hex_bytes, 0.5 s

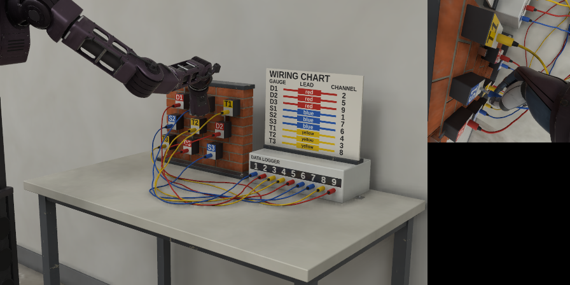R -57 337 2033, -34 35 87, 36 91 -22, 3, tips 14 29 104, 14 50 105, 6 38 52, -8 36 47, -19 35 43. Base. Camera 561, 0 22 98, 100 0 0

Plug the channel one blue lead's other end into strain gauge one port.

86F8048318087E47FBFFF8068337EF8097C57E7800800800800800800800800800800800800
